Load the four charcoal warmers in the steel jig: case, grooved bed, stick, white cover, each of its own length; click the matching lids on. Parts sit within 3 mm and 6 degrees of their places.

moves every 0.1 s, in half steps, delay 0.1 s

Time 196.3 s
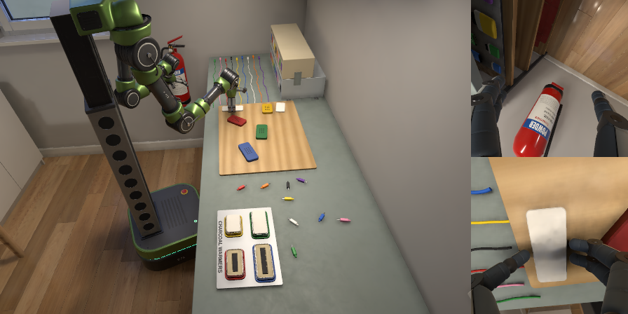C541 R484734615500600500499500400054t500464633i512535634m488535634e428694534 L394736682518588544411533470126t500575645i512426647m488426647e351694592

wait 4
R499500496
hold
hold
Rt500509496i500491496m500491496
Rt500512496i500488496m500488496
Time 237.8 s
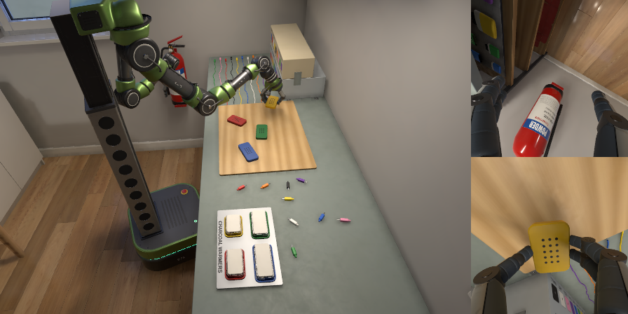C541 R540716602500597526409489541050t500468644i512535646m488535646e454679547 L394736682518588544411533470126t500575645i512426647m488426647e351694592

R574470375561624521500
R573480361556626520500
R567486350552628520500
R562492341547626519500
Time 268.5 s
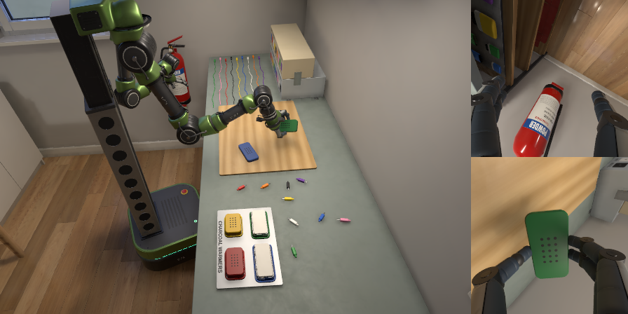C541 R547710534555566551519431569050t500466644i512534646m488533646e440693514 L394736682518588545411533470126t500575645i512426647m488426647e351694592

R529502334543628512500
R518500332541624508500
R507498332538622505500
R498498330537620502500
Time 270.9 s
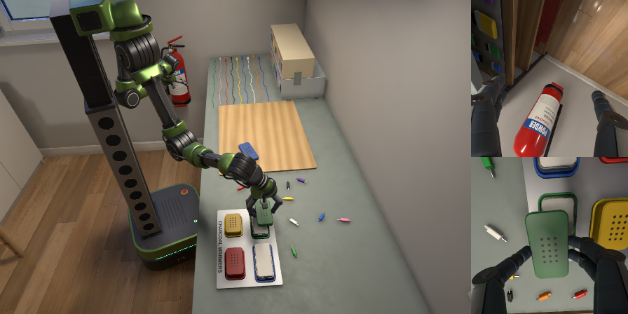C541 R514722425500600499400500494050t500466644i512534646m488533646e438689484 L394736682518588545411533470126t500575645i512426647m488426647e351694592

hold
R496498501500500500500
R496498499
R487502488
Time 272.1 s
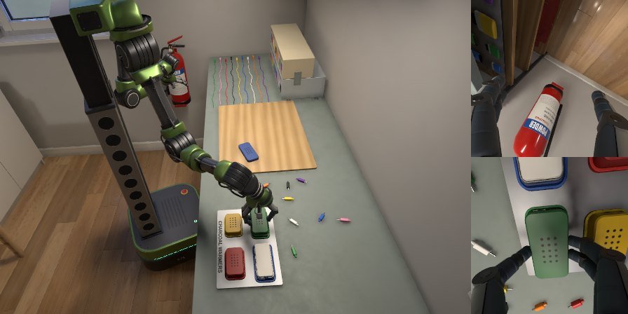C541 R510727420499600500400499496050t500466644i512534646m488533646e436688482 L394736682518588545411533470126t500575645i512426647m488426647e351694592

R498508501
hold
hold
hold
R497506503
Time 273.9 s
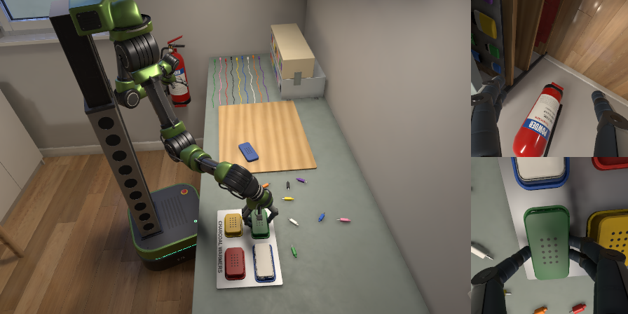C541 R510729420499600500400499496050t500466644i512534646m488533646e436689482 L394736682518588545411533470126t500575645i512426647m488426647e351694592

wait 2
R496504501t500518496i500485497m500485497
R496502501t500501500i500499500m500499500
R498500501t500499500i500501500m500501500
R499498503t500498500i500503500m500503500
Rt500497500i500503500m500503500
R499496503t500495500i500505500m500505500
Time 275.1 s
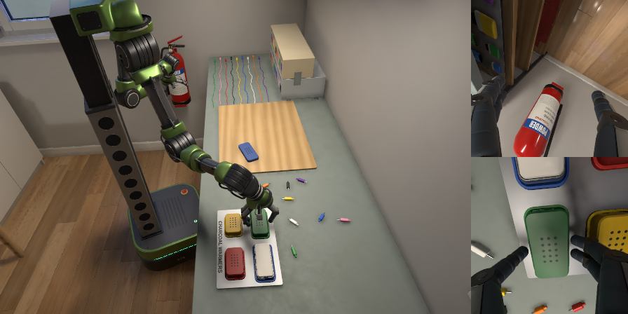C541 R510728420499600500400499496065t500458645i512540646m488540646e436689482 L394736682518588545411533470126t500575645i512426647m488426647e351694592

R493456564500494500500
R491454597500490500500
R489460629500486500500
R488468655500484500500
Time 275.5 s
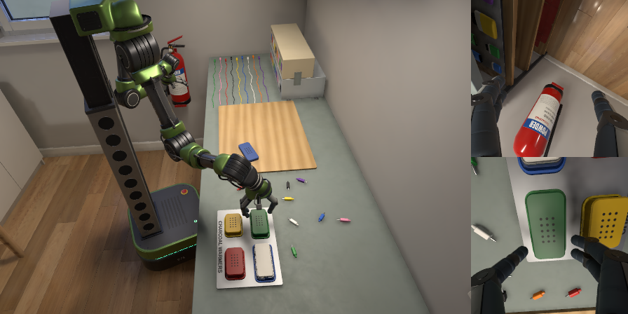C541 R509722428499600500400499494065t500458645i512540646m488540646e435690486 L394736682518588545411533470126t500575645i512426647m488426647e351694592

R487478669502484499500
R485484676502484499500
R485490676502482499500
R485494676502482499500
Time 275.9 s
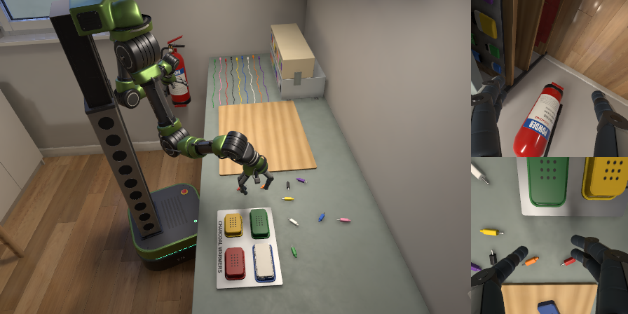C541 R508718454499600500401499485065t500458645i512540646m488540646e427695499 L394736682518588545411533470126t500575645i512426647m488426647e351694592

R485500676502482499500
R485506676502482499500
R485512676502482499500
R486516673502482499500
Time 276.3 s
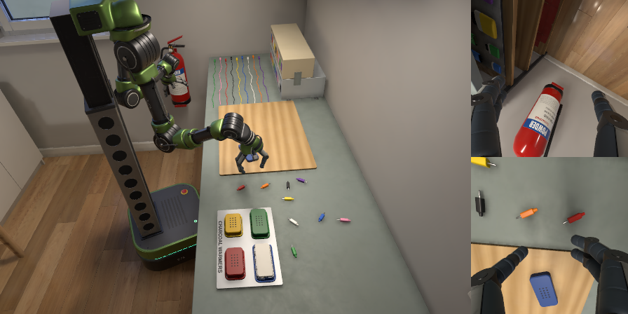C541 R505718485499600499403499474065t500458645i512540646m488540646e415698511 L394736682518588545411533470126t500575645i512426647m488426647e351694592

R487516662502484499500
R487514645502486499500
R490508619501488497500
R490504591502490499500
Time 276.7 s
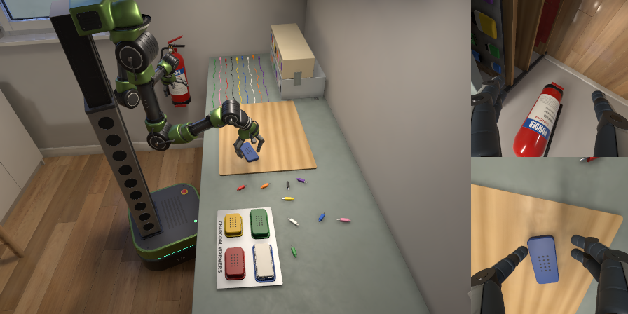C541 R504720508499600499406499466065t500458645i512540646m488540646e409698513 L394736682518588545411533470126t500575645i512426647m488426647e351694592

R495500557
hold
hold
hold
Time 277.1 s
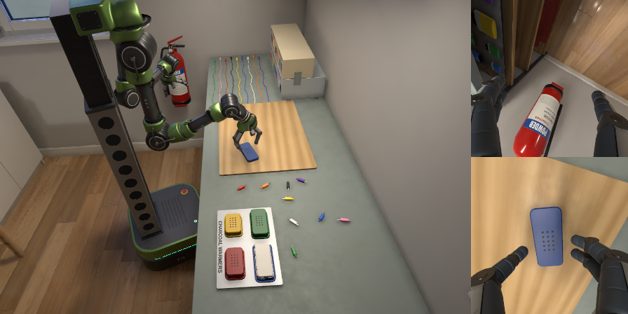C541 R503721520500600500407500462065t500458645i512540646m488540646e407698513 L394736682518588545411533470126t500575645i512426647m488426647e351694592

hold
R498520501
R499540503499502498500
R499552503
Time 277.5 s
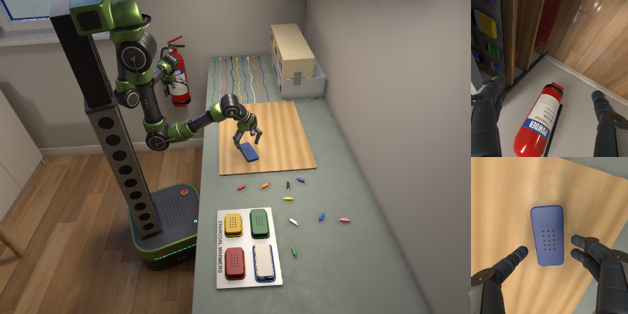C541 R503722521500600500407500462065t500458645i512540646m488540646e407698513 L394736682518588545411533470126t500575645i512426647m488426647e351694592

R499548503
R498536501
R498526501
hold
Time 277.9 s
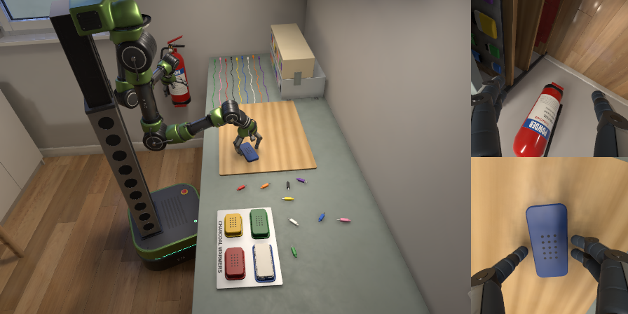C541 R503730521500600500407500463065t500458645i512540646m488540646e404698513 L394736682518588545411533470126t500575645i512426647m488426647e351694592

hold
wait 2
Rt500504500i500496500m500496500
Rt500505500i500495500m500495500
Rt500505500
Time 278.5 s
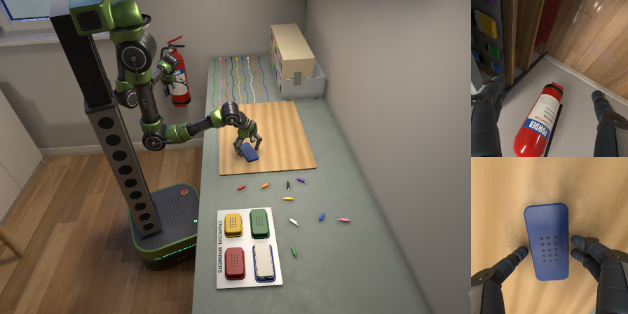C541 R503731521500600500407500463064t500459645i512540646m488540646e403698513 L394736682518588545411533470126t500575645i512426647m488426647e351694592

Rt500505500i500495500m500495500
Rt500505500i500495500m500495500
Rt500500501i500500501m500495500
Rt500506499i500496499
Rt500520495i500485497m500486497
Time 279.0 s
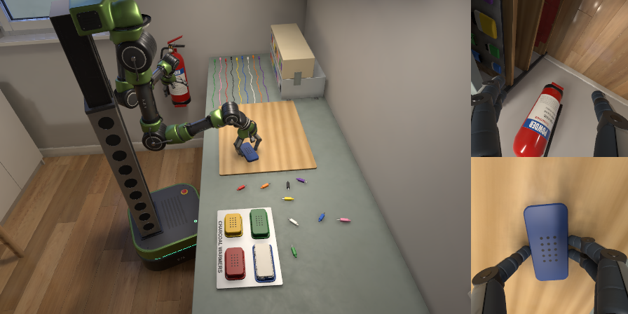C541 R503731521500600500407500463055t500463646i512535647m488535647e403698513 L394736682518588545411533470126t500575645i512426647m488426647e351694592

Rt500533489i500476494m500477494
Rt500534488i500473493m500474493
Rt500534487i500471492m500472492
R499496498t500533488
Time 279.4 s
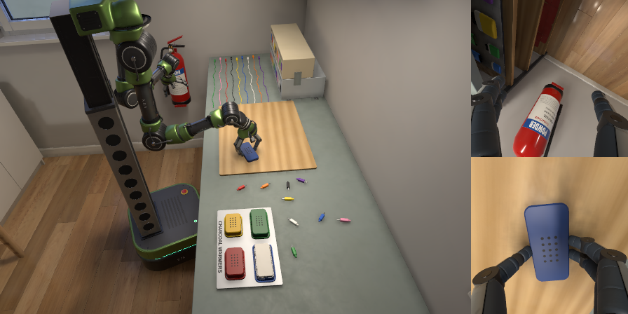C541 R503731521500600500407500463050t500467644i512534646m488534646e403698513 L394736682518588545411533470126t500575645i512426647m488426647e351694592

R499492498
R497484499
R499476496
R499466485
R501456468500502500500
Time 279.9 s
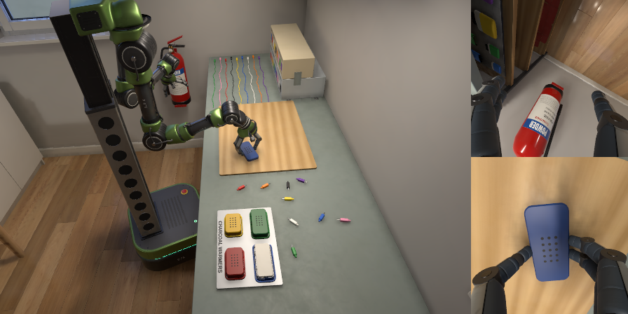C541 R503729521500600500407500463050t500467644i512534646m488534646e404698513 L394736682518588545411533470126t500575645i512426647m488426647e351694592

R504452435500506500500
R508454399500508500500
R510462364500510500500
R512470338500512500500
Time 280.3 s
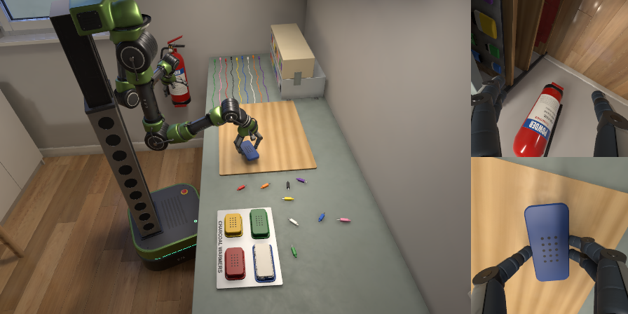C541 R504722513501600500406500465050t500467644i512534646m488534646e407698513 L394736682518588545411533470126t500575645i512426647m488426647e351694592

R512476323500512500500
R512480317500512500500
R514486314498512501500
R514488314498514501500
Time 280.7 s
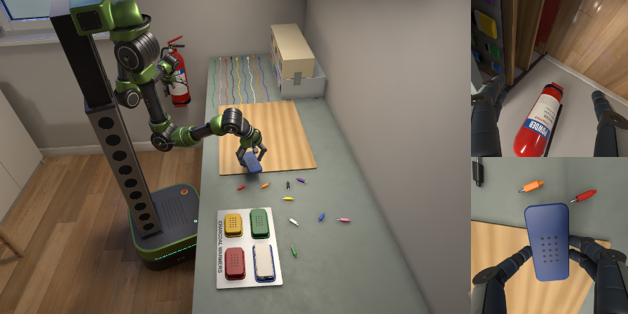C541 R506718486501600501404501471050t500467644i512534646m488534646e416698510 L394736682518588545411533470126t500575645i512426647m488426647e351694592

R514492314498514501500
R512494315498514501500
R512498315498514501500
R514500316497512499500
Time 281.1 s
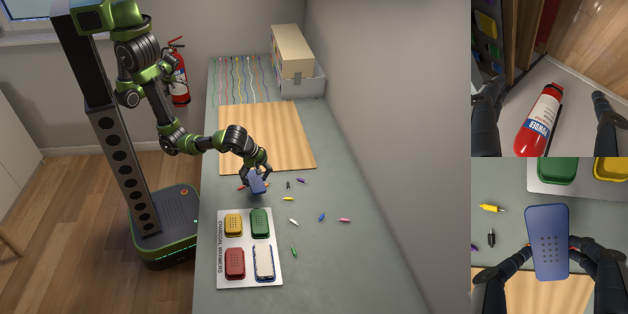C541 R509717452500600501402500480050t500467644i512534646m488534646e431694495 L394736682518588545411533470126t500575645i512426647m488426647e351694592

R514504316497512499500
R514508316497512499500
R512514317497514499500
R512520321497514499500
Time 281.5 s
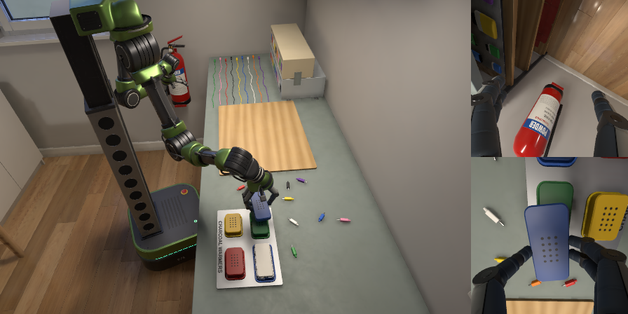C541 R512718426500600500401500485050t500467644i512534646m488534646e438688483 L394736682518588545411533470126t500575645i512426647m488426647e351694592

R512520334497512499500
R512518351497512499500
R509510378
R506506406497508499500
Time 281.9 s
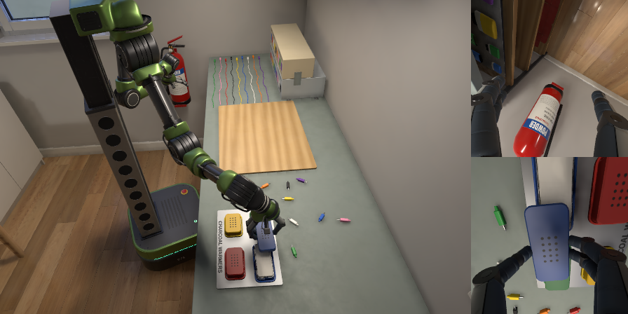C541 R514722396500600500400500493050t500467644i512534646m488534646e446674462 L394736682518588545411533470126t500575645i512426647m488426647e351694592

R503500444
hold
hold
hold
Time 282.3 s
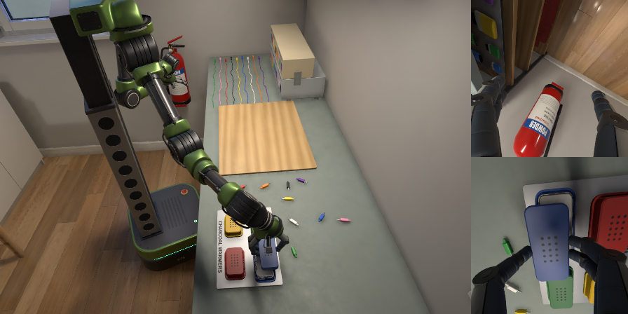C541 R515722386500600500400500496050t500467644i512534646m488534646e448669457 L394736682518588545411533470126t500575645i512426647m488426647e351694592

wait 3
R499498503
R501498504
hold
R499496503
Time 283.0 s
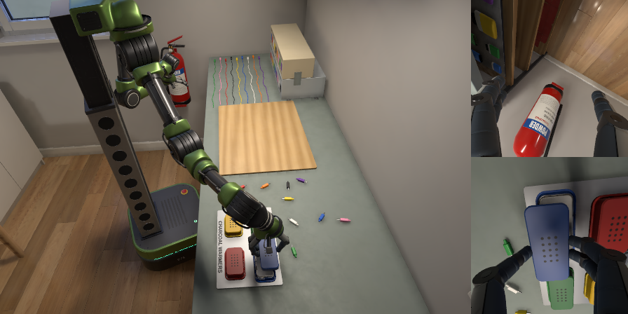C541 R515722386501600499400501496050t500467644i512534646m488534646e448669457 L394736682518588545411533470126t500575645i512426647m488426647e351694592

hold
hold
hold
R488502491501500502500
R479506482
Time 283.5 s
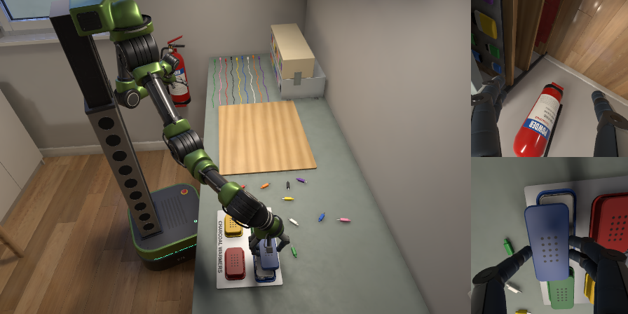C541 R515722386501600499400501496050t500467644i512534646m488534646e448669457 L394736682518588545411533470126t500575645i512426647m488426647e351694592

R475512477499500504500
R476518481
R483518487
R490518495
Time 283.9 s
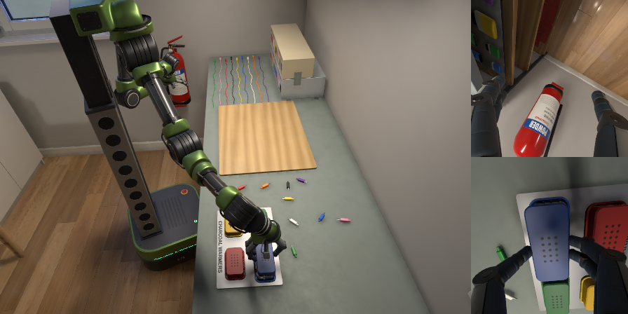C541 R512725383499600499400499496050t500467644i512534646m488534646e447667455 L394736682518588545411533470126t500575645i512426647m488426647e351694592

R496514499
R498512501
R498510501
R498508501
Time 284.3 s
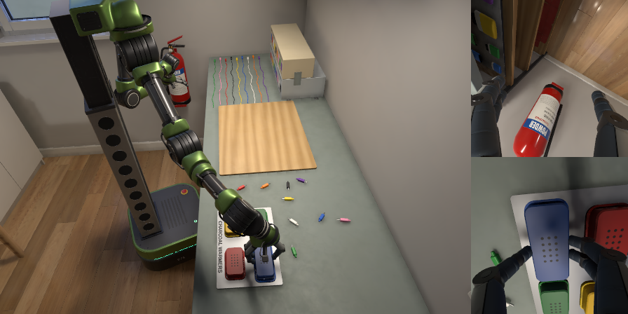C541 R511728382498600499400498496050t500467644i512534646m488534646e447667454 L394736682518588545411533470126t500575645i512426647m488426647e351694592

hold
hold
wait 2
R498506501
R498514501
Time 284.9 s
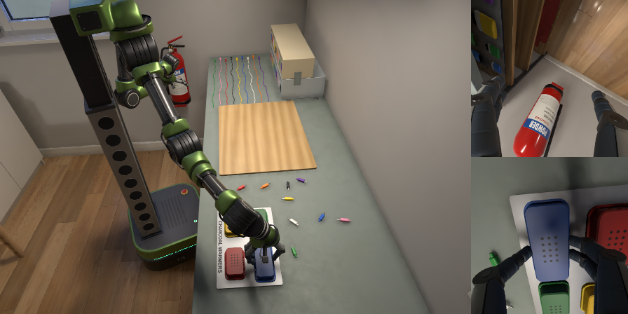C541 R511728382498600499400498496050t500467644i512534646m488534646e447667454 L394736682518588545411533470126t500575645i512426647m488426647e351694592

R498520501
R496528501
R496532501
R497536503
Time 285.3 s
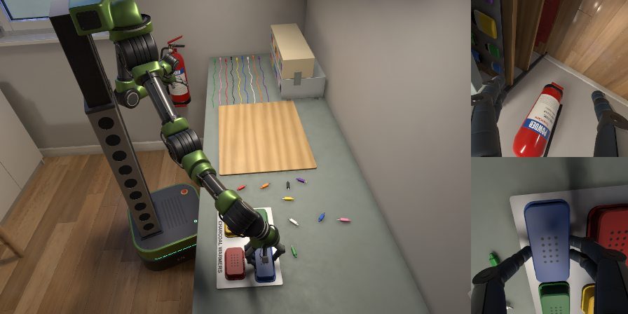C541 R511729382499600499400499496050t500467644i512535646m488534646e448666454 L394736682518588544411533470126t500575645i512426647m488426647e351694592

hold
hold
R497526503
R497518503
R497512503
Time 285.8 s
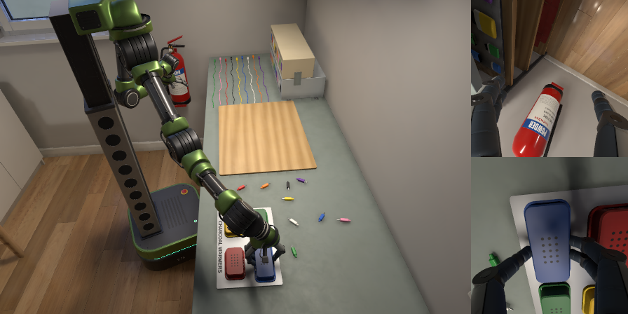C541 R511729382499600498400499496050t500467644i512535646m488535646e448666454 L393736682518588544411533470126t500575645i512426647m488426647e351694592

R497508503
R496506501
hold
hold
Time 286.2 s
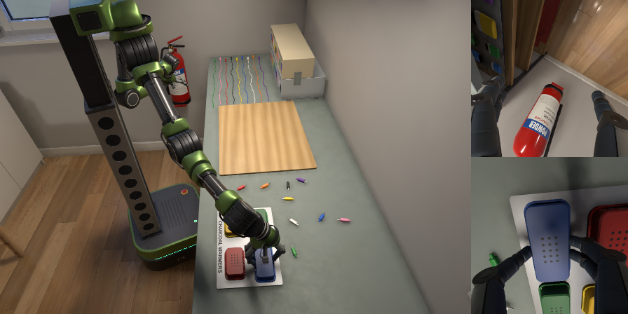C541 R511729382498600499400498496050t500467644i512535646m488534646e448666454 L394736682518588545411533470126t500575645i512426647m488426647e351694592

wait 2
R497508503
R497506503t500517496i500485498m500485498
R497504503t500499500i500499500m500499500
R497502503t500499500i500501500m500501500
R497500503t500498500i500503500m500503500
Rt500498500i500503500m500504500
Rt500495500i500505500m500505500
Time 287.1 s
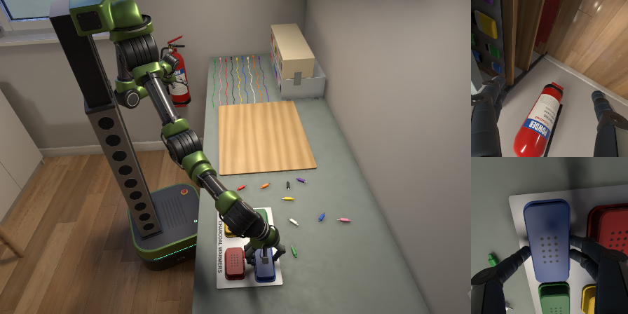C541 R511729382498600499400498496055t500464644i512537646m488537646e447666454 L394736682518588545411533470126t500575645i512426647m488426647e351694592

R496492501t500494501i500503500m500503500
R498486501t500496501
R498478501
R498468501
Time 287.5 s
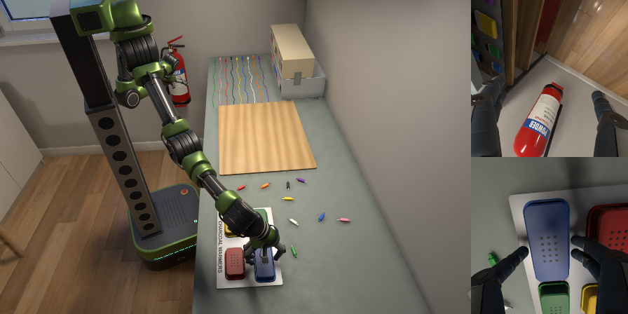C541 R511729382498600499400498496064t500459645i512540646m488540646e447667454 L394736682518588545411533470126t500575645i512426647m488426647e351694592

R498446501
R498418501
R498390501
R497372503
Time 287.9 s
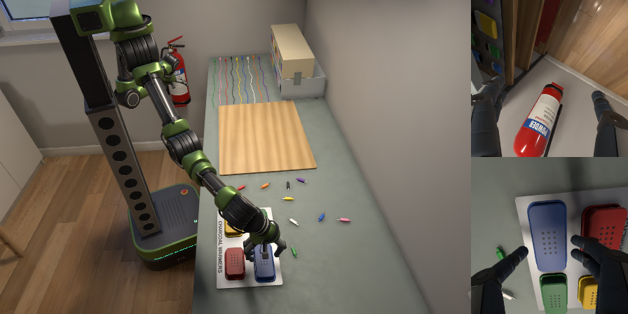C541 R511719382499600499400499496065t500459645i512540646m488540646e447667454 L394736682518588545411533470126t500575645i512426647m488426647e351694592

R497376503
R497396503
R496428501
hold
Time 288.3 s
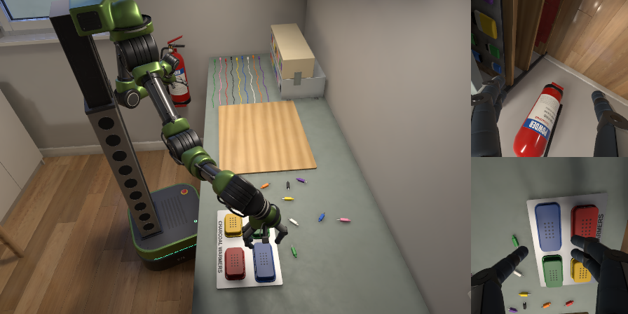C541 R511701382499600499400499496065t500459645i512540646m488540646e449664452 L394736682518588545411533470126t500575645i512426647m488426647e351694592

R498482501
hold
hold
hold
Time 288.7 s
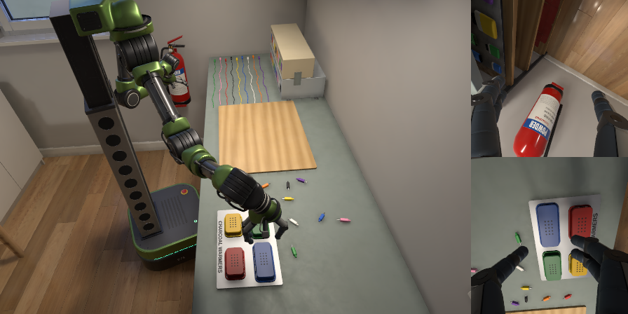C541 R511698382498600499400498496065t500459645i512540646m488540646e449663452 L394736682518588545411533470126t500575645i512426647m488426647e351694592

hold
hold
hold
hold
